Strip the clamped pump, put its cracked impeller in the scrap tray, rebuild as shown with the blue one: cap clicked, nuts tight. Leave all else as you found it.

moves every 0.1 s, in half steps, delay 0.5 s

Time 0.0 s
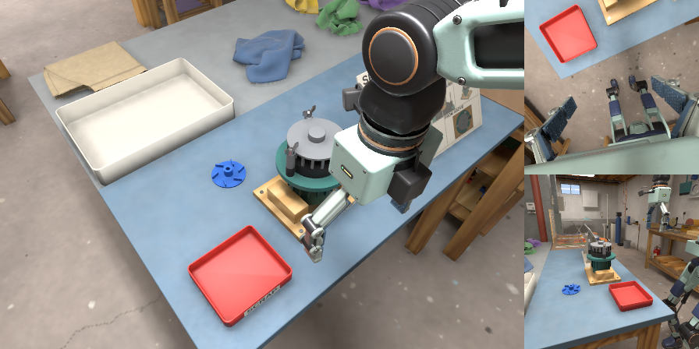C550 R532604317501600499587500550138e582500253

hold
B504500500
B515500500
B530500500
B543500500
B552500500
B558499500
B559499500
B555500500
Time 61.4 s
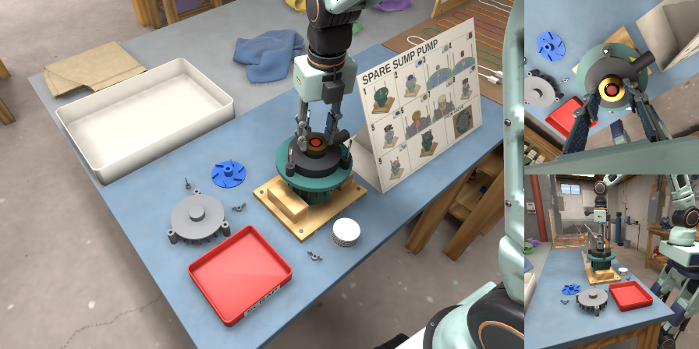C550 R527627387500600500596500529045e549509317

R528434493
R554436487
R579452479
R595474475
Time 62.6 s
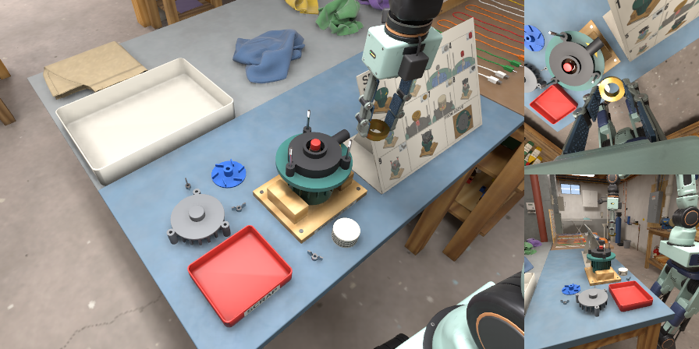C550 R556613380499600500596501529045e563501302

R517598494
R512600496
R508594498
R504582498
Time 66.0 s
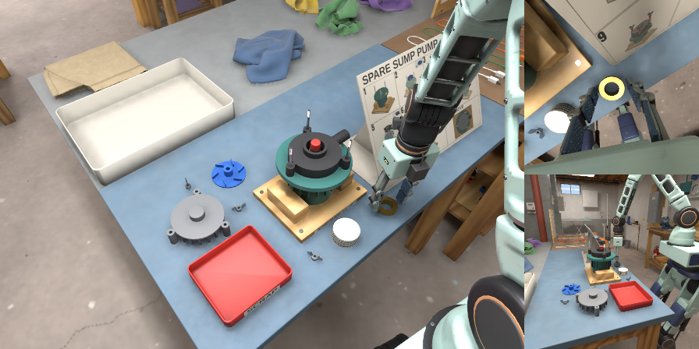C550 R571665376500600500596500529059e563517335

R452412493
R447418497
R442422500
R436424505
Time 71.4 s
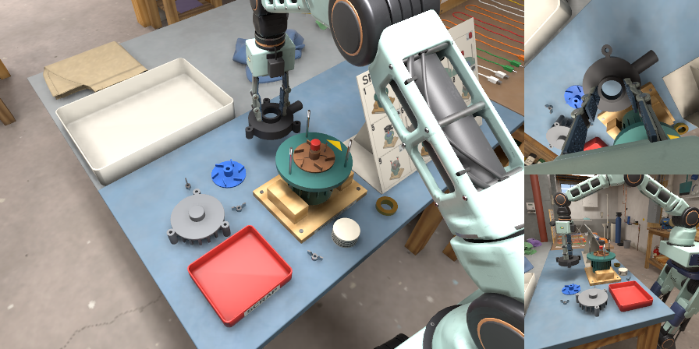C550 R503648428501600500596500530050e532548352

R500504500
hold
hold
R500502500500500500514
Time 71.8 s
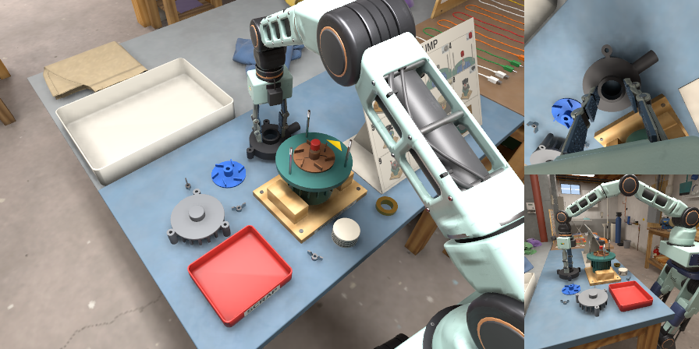C550 R503663428500600500596500530050e531554354

hold
hold
hold
R500488500
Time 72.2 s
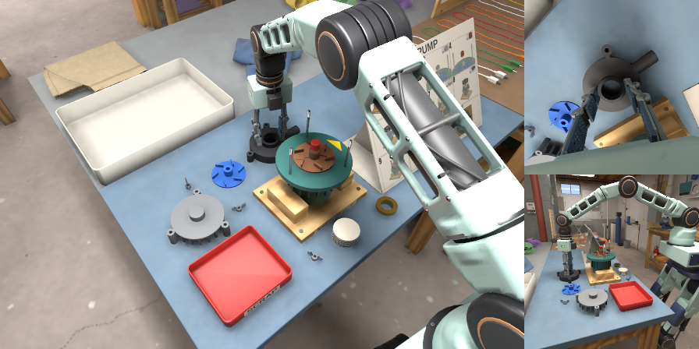C550 R503665428500600500596500530050e531555355

R500470500e497484490
R502444499e499470485
R503424496
R509408496500500500472
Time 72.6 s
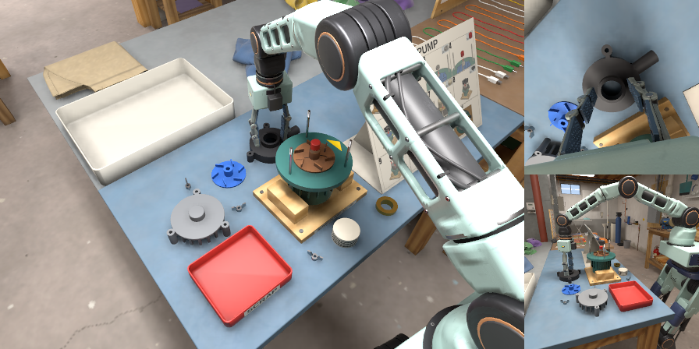C550 R503665428500600500596500530064e531556355

R514404493
R521402489
R529406481
R538410472
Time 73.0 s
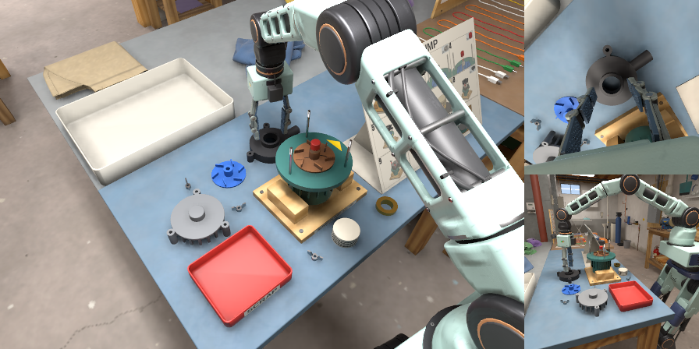C550 R503654428500600501596500529064e531549352

R545420464
R549432455
R553448440
R550466426
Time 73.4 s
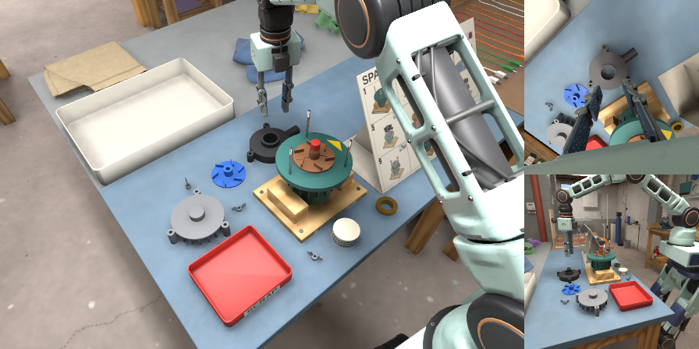C550 R506635426500600501596500529036e534540348

R545486415
R534508412
R523526411
R512538420
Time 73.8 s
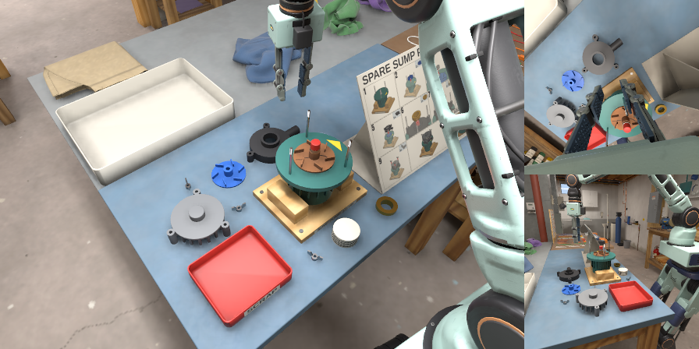C550 R518617416500600501596500529036e543521334

R504546440
R500546464
R496538484
R497524495
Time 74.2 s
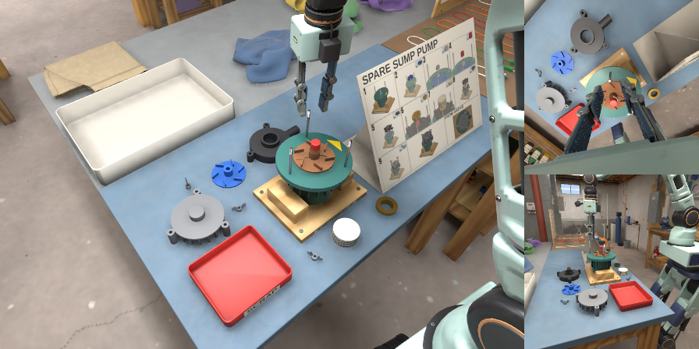C550 R526618397500600501596500529036e549510319

R500510500
hold
hold
hold
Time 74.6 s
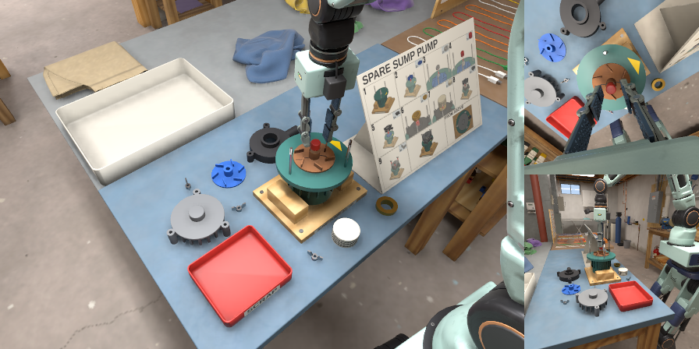C550 R527626388500600501596500529036e550508316

R500500500500500500464
hold
hold
hold
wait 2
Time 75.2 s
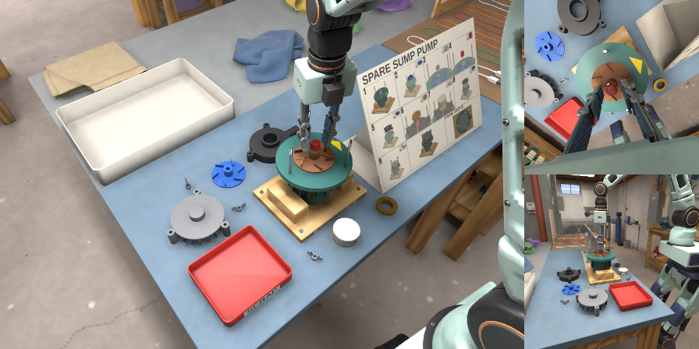C550 R527629387500600500596500529036e549509318

hold
hold
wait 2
R500488500
R500466500
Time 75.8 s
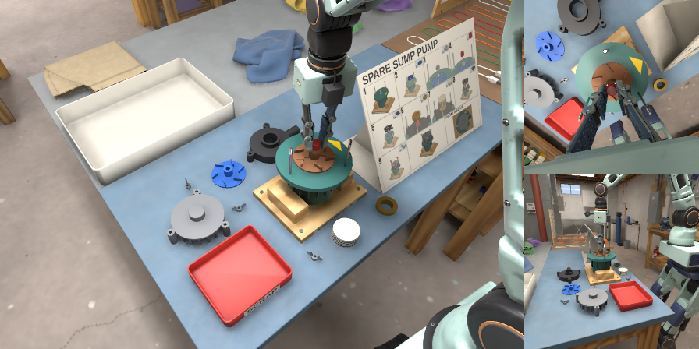C550 R527629387500600500596500529019e549509318

R509446500500498500500
R526440498500494500500
R550446497498490501500
R580460498497488499500
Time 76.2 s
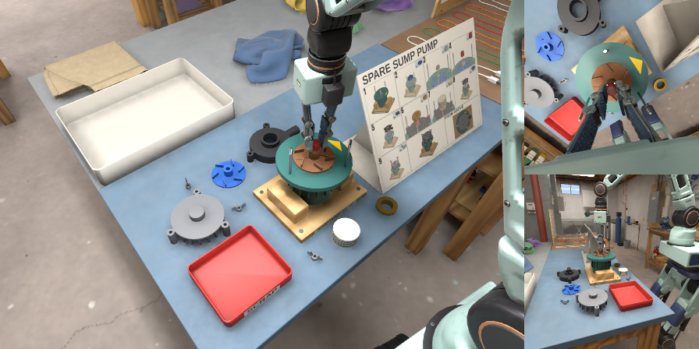C550 R527628387500600500596500529019e549509317

R599482498499488498500
R607500496499488498500
R604518498500490500500
R602532498500490500500
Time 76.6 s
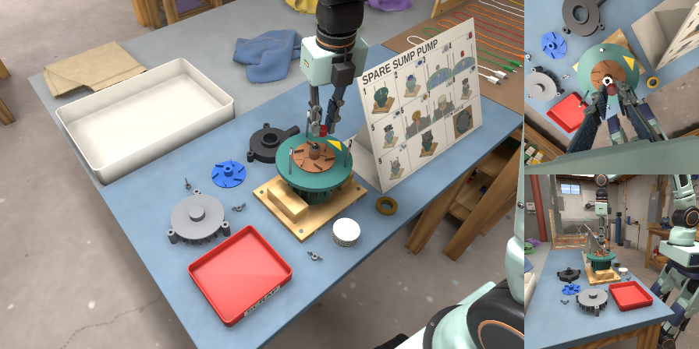C550 R531617387500600501595500532019e553506313

R597546498501488497500
R589560496501488497500
R579572497501490497500
R569580499501490497500
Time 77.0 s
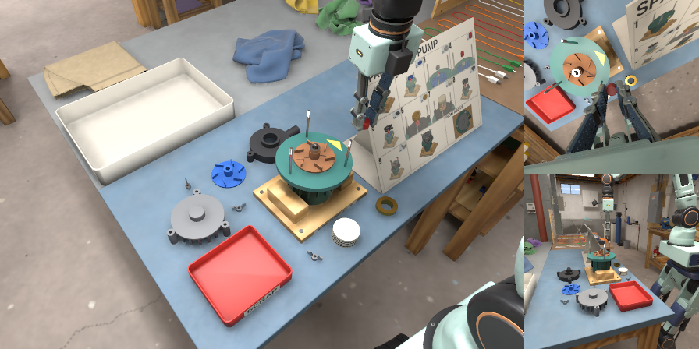C550 R552614387500600500591501541019e560503309

R560588499500488500500
R549596500500488500500
R538600499502490499500
R526602498502490499500
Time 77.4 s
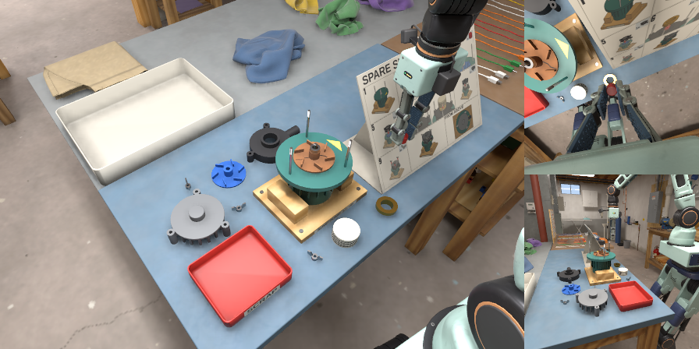C550 R573625386500600500587500549019e565504313

R516594501502490499500
R509586500502488499500
R503568501502490499500
R500550500
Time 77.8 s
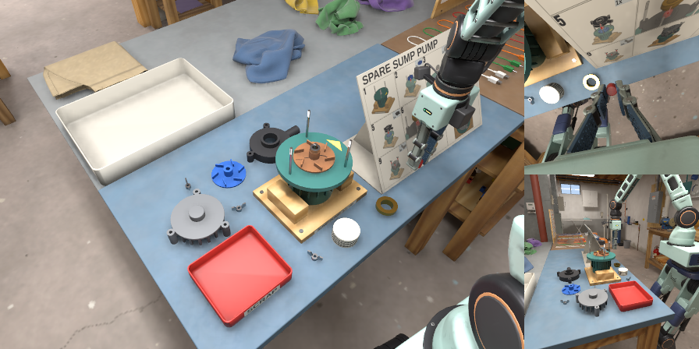C550 R586649386500600499582501557019e570513330

R500528500
R500512500
hold
hold
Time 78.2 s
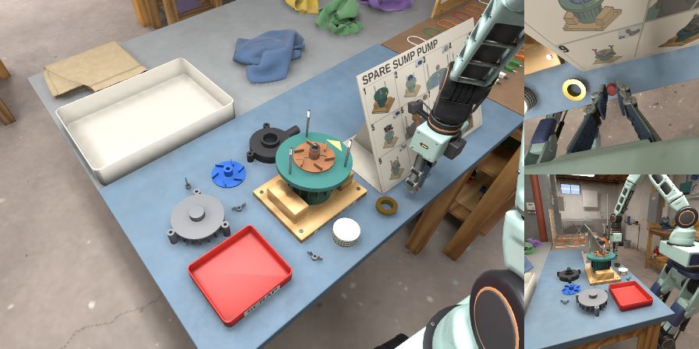C550 R588666386500600499578501563019e573520340

R500500500
hold
hold
hold
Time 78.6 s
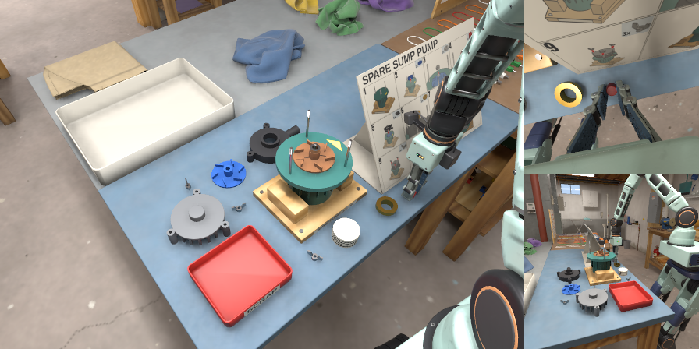C550 R589671386500600500577500564019e575525344

R500500500500500500514
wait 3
R500492500
R498472501
R498448501500502500500
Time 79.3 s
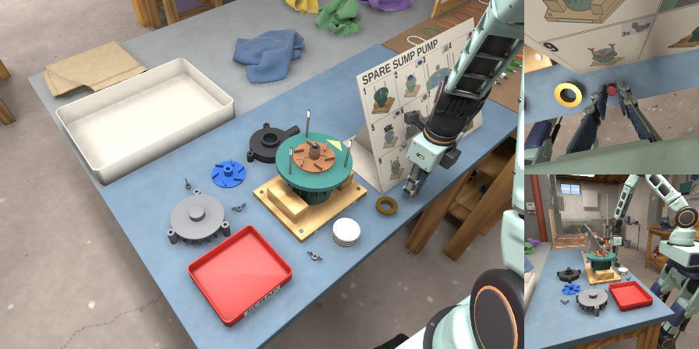C550 R589671386500600500577500564030e575524344

R496422500500506500500
R490404498500510500504
R483398497498510501500
R476396501498512501500
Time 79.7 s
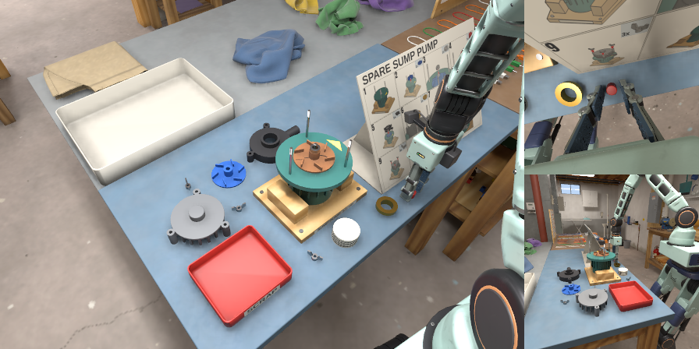C550 R588668386500600500577500564033e574523342

R465400502500512500500
R452404502499512498500
R443414502497512499500
R430420503498510501500
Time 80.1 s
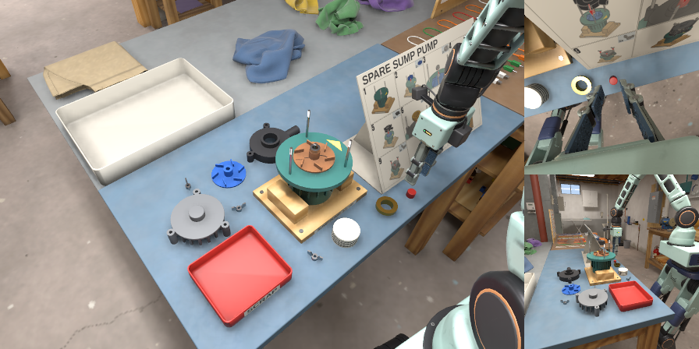C550 R586648386500600501581500559037e570512329

R420432502498510501500
R410442502498512501500
R402456504498512501500
R397474504498510501500
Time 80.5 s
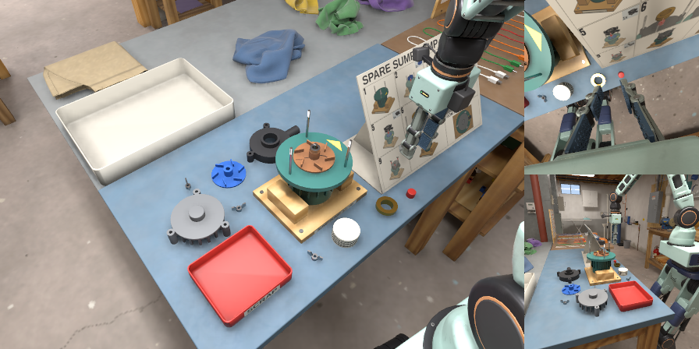C550 R576627386501600501586499551037e566505315

R393492504499510503500
R397510504501512502500
R404532505501512502500
R419550502499510503500
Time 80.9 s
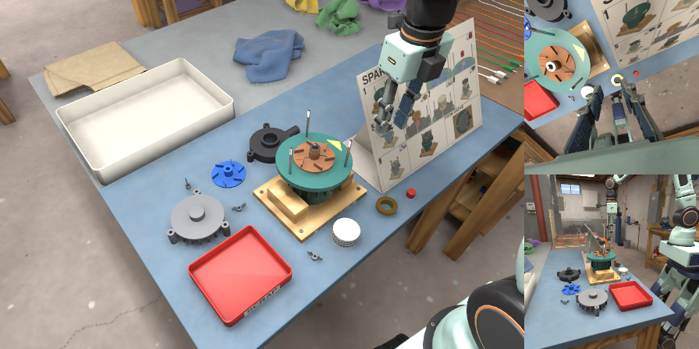C550 R560615386501600500589499545037e563503309

R445564503498510501500
R470564502501510502500
R489550501
R499530498
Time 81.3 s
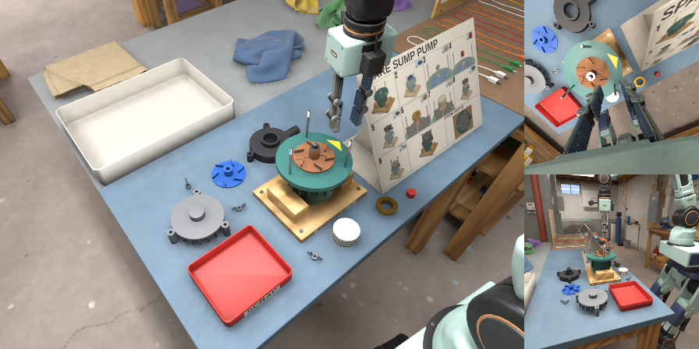C550 R537615387501600500593499537037e557504310

R502514499
hold
R500500500500500500500
hold
